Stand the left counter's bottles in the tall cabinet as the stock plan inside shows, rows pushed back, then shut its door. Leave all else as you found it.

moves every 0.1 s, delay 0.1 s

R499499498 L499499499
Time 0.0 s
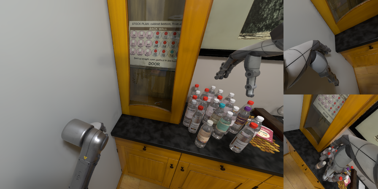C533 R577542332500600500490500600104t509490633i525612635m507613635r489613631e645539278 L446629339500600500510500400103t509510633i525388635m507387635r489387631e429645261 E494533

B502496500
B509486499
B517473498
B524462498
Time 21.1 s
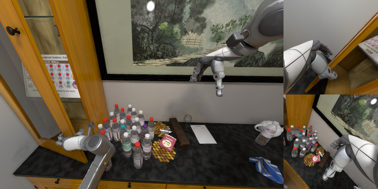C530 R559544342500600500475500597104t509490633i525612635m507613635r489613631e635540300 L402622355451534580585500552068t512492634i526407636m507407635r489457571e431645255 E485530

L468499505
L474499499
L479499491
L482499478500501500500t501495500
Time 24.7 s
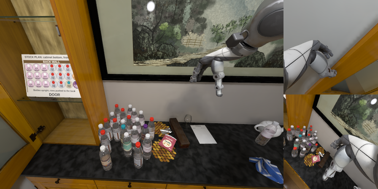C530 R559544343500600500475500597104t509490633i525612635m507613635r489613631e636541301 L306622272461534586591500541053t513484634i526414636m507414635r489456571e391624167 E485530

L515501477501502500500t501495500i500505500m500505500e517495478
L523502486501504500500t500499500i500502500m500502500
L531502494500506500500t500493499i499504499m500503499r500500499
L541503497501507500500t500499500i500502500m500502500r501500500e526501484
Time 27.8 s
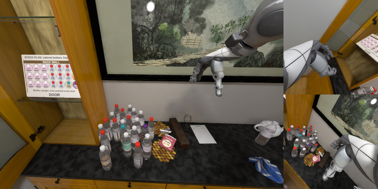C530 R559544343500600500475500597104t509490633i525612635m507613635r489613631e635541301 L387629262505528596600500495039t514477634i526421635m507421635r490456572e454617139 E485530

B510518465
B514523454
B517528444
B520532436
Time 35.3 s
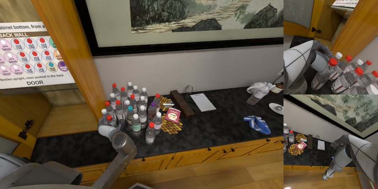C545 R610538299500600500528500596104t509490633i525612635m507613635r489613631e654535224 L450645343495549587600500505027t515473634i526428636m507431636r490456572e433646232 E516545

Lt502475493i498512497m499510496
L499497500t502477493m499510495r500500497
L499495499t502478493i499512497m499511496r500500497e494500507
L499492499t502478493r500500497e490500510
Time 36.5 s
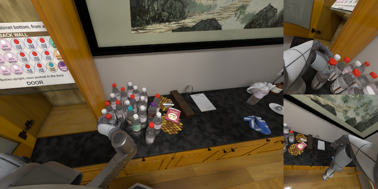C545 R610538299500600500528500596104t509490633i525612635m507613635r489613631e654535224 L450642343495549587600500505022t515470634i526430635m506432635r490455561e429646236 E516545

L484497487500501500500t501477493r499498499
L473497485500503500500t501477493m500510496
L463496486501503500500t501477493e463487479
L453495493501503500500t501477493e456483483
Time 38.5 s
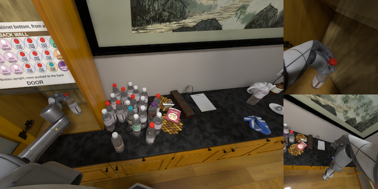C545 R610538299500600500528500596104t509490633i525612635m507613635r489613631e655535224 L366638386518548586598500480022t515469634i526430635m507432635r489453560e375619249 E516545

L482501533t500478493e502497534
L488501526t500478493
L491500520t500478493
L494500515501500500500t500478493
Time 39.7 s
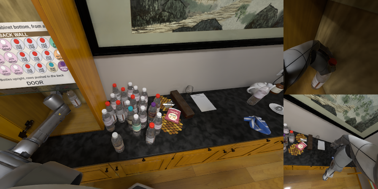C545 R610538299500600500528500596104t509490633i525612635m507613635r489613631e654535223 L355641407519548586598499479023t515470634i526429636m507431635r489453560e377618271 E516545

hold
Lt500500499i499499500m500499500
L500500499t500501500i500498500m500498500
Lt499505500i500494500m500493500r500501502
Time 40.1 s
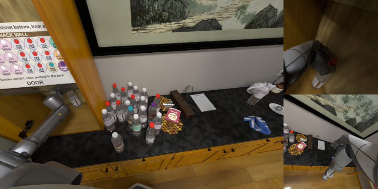C545 R610538299500600500528500596104t509490633i525612635m507613635r489613631e655535223 L355642407519548586598499479027t515472634i526427636m507430636r489453560e377617271 E516545

Lt499507500i500492499m500492499r500502505
Lt499505500i500495500m500494500r500501505
Li500499500m500497500r500501506
Lr501501506
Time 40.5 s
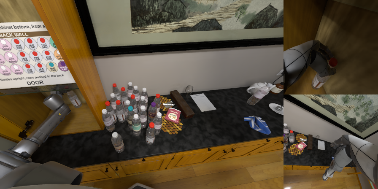C545 R610538299500600500528500596104t509490633i525612635m507613635r489613631e655535224 L355642407519548586598499479040t514478634i526420635m507422635r489455565e377617271 E516545

hold
Lt500499500r500501504
Lr500501502
hold
hold
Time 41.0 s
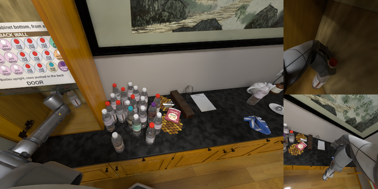C545 R610538299500600500528500596104t509490633i525612635m507613635r489613631e655535224 L355642407519548586598499479039t514477634i526421636m507421635r489457571e377617271 E516545

hold
hold
L501498499
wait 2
L501496490e496498493
L501494481500499500500e493498484
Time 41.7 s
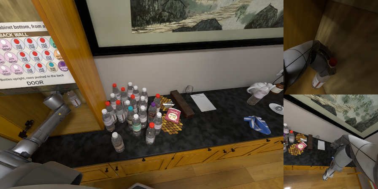C545 R610538299500600500528500596104t509490633i525612635m507613635r489613631e655535223 L355641407519548586598499479039t514477634i526421636m507421635r489457571e377617271 E516545

L506493473500498500500e495502477
L513494468501497500500e499506473
L523495463501496500500e504509470
L531496461500495500500e509513469
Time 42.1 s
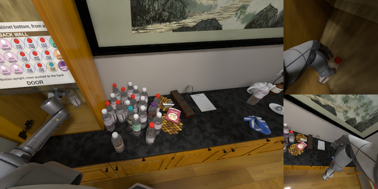C545 R610537299500600500528500596104t509490633i525612635m507613635r489613631e655535224 L359639395515548586598499483039t514477634i526421636m507421635r489457571e375618261 E516545

L536497461500495500500e514515471
L538497463500495500500e517516474
L539497464500495500500e519516476
L539498464500495500500e521517478
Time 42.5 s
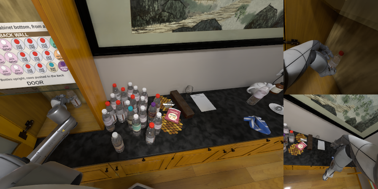C545 R610538299500600500528500596104t509490633i525612635m507613635r489613631e654535224 L374638379508548587600499491039t514477634i526421636m507421635r489457571e380624248 E516545

L540498464500495500500e523517479
L540498464500495500500e525517480
L540498466500496500500e527516482
L541498466500496500500e529516483
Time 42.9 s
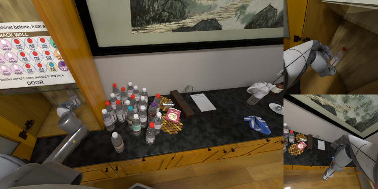C545 R610538299500600500528500596104t509490633i525612635m507613635r489613631e654535224 L391637363502549587600500498039t514477634i526421636m507421635r489457571e390631239 E516545

L542498467501495500500e532516486
L543498470501495500500e535516489
L544498474500495500500e537515494
L545499478500494500500e539515499
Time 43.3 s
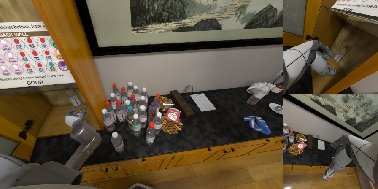C545 R610538299500600500528500596104t509490633i525612635m507613635r489613631e654535224 L408636350495548587600500506039t514477634i526421636m507421635r489457571e403637232 E516545

L548499483500494500500e543516505
L550498487500494500500e547515510
L551498490500494500500e548513513
L550498493500494499500e547511514
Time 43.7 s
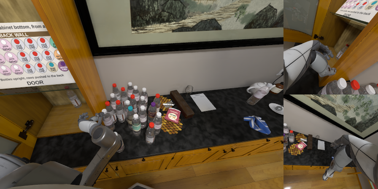C545 R610538299500600500528500596104t509490633i525612635m507613635r489613631e654535224 L428635342486548586599500516039t514477634i526421636m507421635r489457571e421644233 E516545

L542498495500495499500e541508514
L532499497500497500500e531504511
L517500499500498500500
L505500499
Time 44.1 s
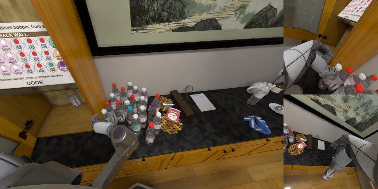C545 R610538299500600500528500596104t509490633i525612635m507613635r489613631e654535224 L444635340480549585597500522039t514477634i526421636m507421635r489457571e437647237 E516545

hold
hold
hold
L499499500
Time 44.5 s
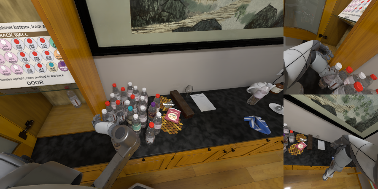C545 R610538299500600500528500596104t509490633i525612635m507613635r489613631e654535224 L445635340480549585597500523039t514477634i526421636m507421635r489457571e439647238 E516545

L497503506
L492511515
L489516523
L488519527
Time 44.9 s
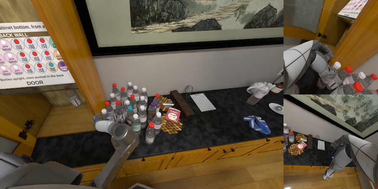C545 R610538299500600500528500596104t509490633i525612635m507613635r489613631e654535224 L443638345480548585597500523039t514477634i526421636m507421635r489457571e438647240 E516545

L490517524t500499500i500501500m500501500e493500517
L492512517t500493499i499504499m500503499r500500499
L495506509t500499500i500502500m500501500r500499500
Lt500496499i499503499m500502499r500500499
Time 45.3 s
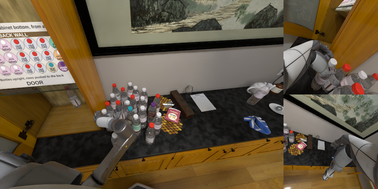C545 R610538299500600500528500596104t509490633i525612635m507613635r489613631e654535224 L440644354480548585597500523034t515474634i526424635m507423635r489457571e436648246 E516545

L499500499t500502500i500499500m500500501r500500501
Lt500500501i500501500m500501500
Lt500498501i500504501m500504501
Lt501493501i500508501m500508500
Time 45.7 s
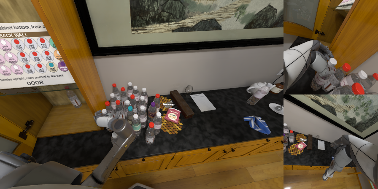C545 R610538299500600500528500596104t509490633i525612635m507613635r489613631e654535224 L440645355480549585597500523034t514474634i525424635m507424635r489457572e436648247 E516545

Lt501495500i500507500
Lt501495500i500501500m500506500
Lt501495499i500505499m500502500
Lt501486496i499509498m500505498r500500497
Lt502478493i498513496m500509496
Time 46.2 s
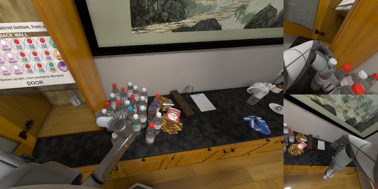C545 R610538299500600500528500596104t509490633i525612635m507613635r489613631e654535224 L440645355480549585597500523025t515471635i526428636m507430636r489456572e436648247 E516545

Lt502475492i498514496m500510495r500500497
L499497499t502475492i498515495m499511495r500500497
L499494499t502476492m499510496r500500497
L499491499t502475492i498514496r500500497
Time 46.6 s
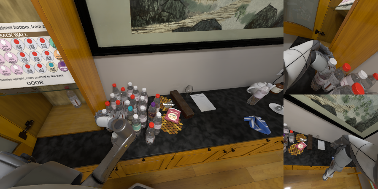C545 R610538299500600500528500596104t509490633i525612635m507613635r489613631e654535224 L440644355480549585597500523022t515469634i526430636m507432635r489456567e436648246 E516545

L498489499t502475492r500500497
L498492499t502475492r500499497
L499495498t502475492r500499497
Lt502475492r500499497
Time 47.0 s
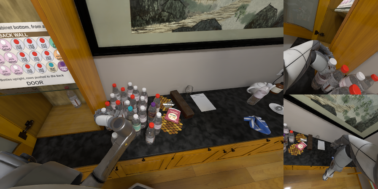C545 R610538299500600500528500596104t509490633i525612635m507613635r489613631e654535224 L440641355480549585597500523022t515469635i526430636m506432635r489456564e437648247 E516545

Lt502475492
Lt502475492r500499498
Lt502475492
L498499499t502475492r500498499
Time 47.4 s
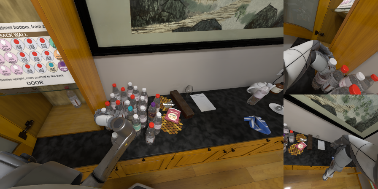C545 R610538299500600500528500596104t509490633i525612635m507613635r489613631e654535224 L440641354480549585597500523022t515469635i526430636m506432635r489455561e437648247 E516545

Lt502475492
L498499499t502475492
Lt502475492
Lt502475492
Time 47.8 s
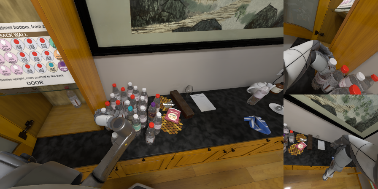C545 R610538299500600500528500596104t509490633i525612635m507613635r489613631e654535224 L440641355480549585597500523022t515469635i526430636m506432635r489453560e437648247 E516545

Lt502475492
L496498492500501500500t502475492
L492497480500503500500t502475492
L484495472501504500500t502475492e478496471
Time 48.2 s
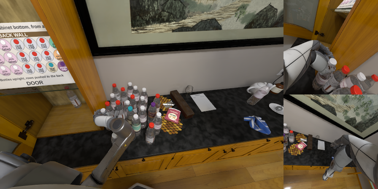C545 R610538299500600500528500596104t509490633i525612635m507613635r489613631e654535223 L439641352481549585598500522022t515469635i526430636m506432635r489453560e436648246 E516545

L475494469501504500500t502475492e470493467
L467495474500505499500t502475492e465490467
L461496482500505500500t502475492e462486471
L455495493500505500500t502475492m500509497e458484479
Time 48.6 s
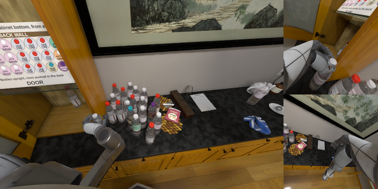C545 R610538299500600500528500596104t509490633i525612635m507613635r489613631e654535224 L428640342488549586599499514022t515470635i526430636m506432635r489453560e424644232 E516545

L449495504501505500500t502475492e455482488
L446496512501505500500t502475492e455482495
L446497518500506500500t502475491e457481500
L447497521500505500500t502475492m500509496e459480504
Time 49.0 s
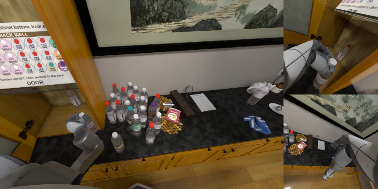C545 R610538299500600500528500596104t509490633i525612635m507613635r489613631e654535224 L407639345495549587600499506022t515469635i526430636m507432635r489453560e405637225 E516545

L448497522500505500500t502475492e462479507
L449497523500505500500t502476492e465479509
L449496524501504500500t502476492e470480510
L449496524501504500500t502476492e482489510
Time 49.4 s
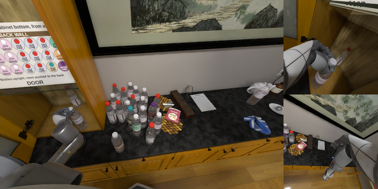C545 R610538299500600500528500596104t509490633i525612635m507613635r489613631e655535224 L386638355503549587600498497022t515469634i526430636m507432635r489453560e389628228 E516545

L449497524500505500500t502476492e485490512
L449498524500505500500t502476492e479485515
L449497525501504500500t502476492e475481518
L449497525501504500500t502476492e476480521
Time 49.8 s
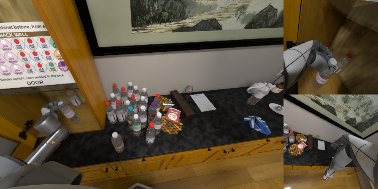C545 R610538299500600500528500596104t509490633i525612635m507613635r489613631e655535224 L365638367510549587599498489022t515469634i526430636m507432635r489453560e379621232 E516545

L450496525500505500500t502476492e478480523
L453496526500505500500t502475492e481481526
L457496527500504500500t502476492e484483529
L467496527500502500500t502476492e489487531
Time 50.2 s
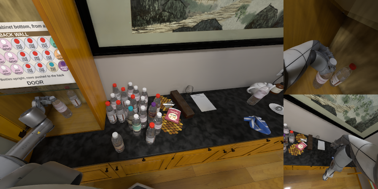C545 R610538299500600500528500596104t509490633i525612635m507613635r489613631e655535224 L345638379518548586598497481022t515469634i526430636m507432635r489453560e370613242 E516545

L480498527500501501500t502476492e495494532
L492499529t502476492e501499533
L500500530501500500500t502476492
L504500528t502475492
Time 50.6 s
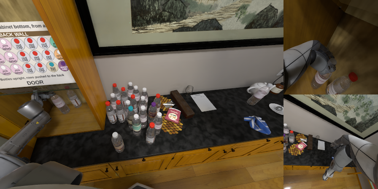C545 R610538299500600500528500596104t509490633i525612635m507613635r489613631e655535224 L337638391520548585598497479022t515469634i526430636m507432635r489453560e367609255 E516545

L505501522t502476492
L503500517t502476492
L502500513t502476492
L502499510t502476492
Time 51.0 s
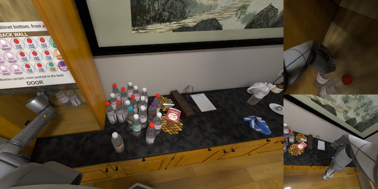C545 R610538299500600500528500596104t509490633i525612635m507613635r489613631e655535223 L339639401520548586598497479022t515469634i526430636m507432635r489453560e371611265 E516545

L503498508t502476492
L502499505t502475492i498514495
L502500502t502475492
L501502499t501487497i499507498m500505499
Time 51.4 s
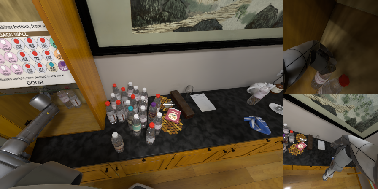C545 R610538299500600500528500596104t509490633i525612635m507613635r489613631e655535223 L339640405520548586598497479022t515469634i526430636m507432635r489453560e373612270 E516545

L501501498500500500500t500500499i499500500m500500501
L500500498t500501500i500499500m500499500
Le498497502
Lt500499500i500499500m500499499
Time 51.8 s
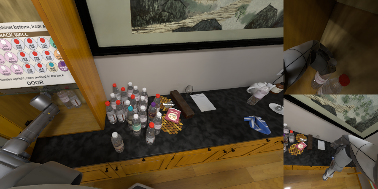C545 R610538299500600500528500596104t509490633i525612635m507613635r489613631e654535224 L339641405520548586598497479026t515472635i526429636m507431635r489453560e373612271 E516545

Lt500500499i500499500m500498500
Lt499504500i499495500m500495500
Lt499507499i499492499m500492500r500502505
Lt499508499i500494499
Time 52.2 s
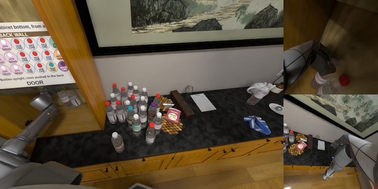C545 R610538299500600500528500596104t509490633i525612635m507613635r489613631e655535223 L339641405520548586598497479031t515474634i526426636m507427635r489453560e372612271 E516545

Lt500503500r500501506
Lr500501506
Lr500501505
Lt500499500r500501504
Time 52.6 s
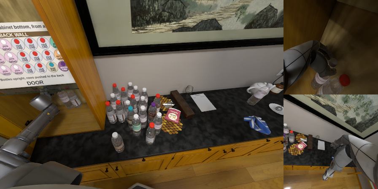C545 R610538299500600500528500596104t509490633i525612635m507613635r489613631e655535224 L339641405520548586598497479041t514478634i526421635m507422635r489455568e372612271 E516545

Lt500499500r500501502
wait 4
L502498498
hold
hold
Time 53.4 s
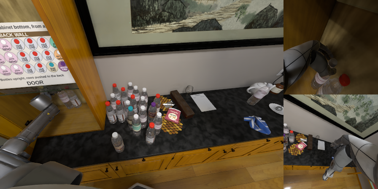C545 R610538299500600500528500596104t509490633i525612635m507613635r489613631e655535223 L339641405520548586598497479040t514477634i526421635m507422635r489457571e372612271 E516545

hold
L501496490
L502494480499500500500
L508494472
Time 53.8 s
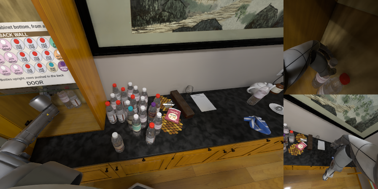C545 R610538299500600500528500596104t509490633i525612635m507613635r489613631e655535223 L340640402520548585598497479040t514477634i526421635m507422635r489457571e372612269 E516545

L518494468499500501500
L529496465e497503465
L538498465499501500500
L544500466499501500500
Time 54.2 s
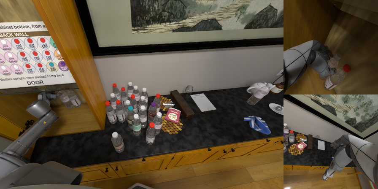C545 R610538299500600500528500596104t509490633i525612635m507613635r489613631e655535224 L349639389519550585598498480040t514477634i526421635m507422635r489457571e369612256 E516545

L546500469499502500500e509510471
L546501470499502500500e509508474
L547501470499502500500e510509477
L548501470e513511478
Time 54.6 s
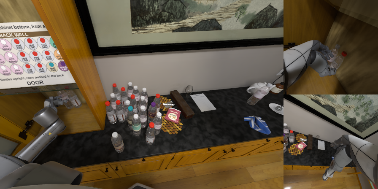C545 R610538299500600500528500596104t509490633i525612635m507613635r489613631e654535224 L368639375520552583598498478040t514477634i526421635m507422635r489457571e372616242 E516545

L547501471499501501500e514511480
L547501472499502501500e516512482
L548502472499502500500e517513482
L548502472499502500500e518513484
